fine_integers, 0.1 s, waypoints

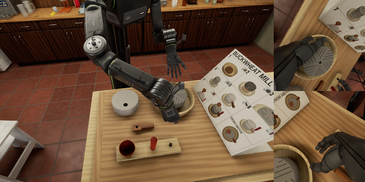R 619 -264 131, -29 61 -74, 78 -30 -55, 33, tips 12 17 105, 20 63 106, 5 63 105, -9 34 56, -18 33 50. L 494 -56 186, 69 -70 -15, -11 -31 94, 41, tips 58 -74 73, 29 -123 78, 4 -131 83, -19 -124 79, -41 -103 70. Base. Camera 752 -616 633, -49 48 -73, 71 70 -2
61947,-26399,13108,-20722,-12155,-838,3266,1250,1742,10486,2011,6272,10553,533,6263,10534,-863,3400,5572,-1791,3270,5013,49438,-5565,18609,17401,4237,7864,4067,5785,-7378,7303,2909,-12265,7794,447,-13144,8279,-1934,-12422,7862,-4137,-10343,6964,0,0,0

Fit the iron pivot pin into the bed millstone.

66524,-32872,9725,-24432,-15729,-206,2682,1273,2221,10354,2011,5972,10553,532,5898,10410,-763,3400,5572,-1760,3269,4998,49501,-4165,18579,17389,4252,7848,3968,5713,-7330,7289,2888,-12355,7750,456,-13182,8225,-1944,-12435,7880,-4116,-10356,6914,-15,-54,6
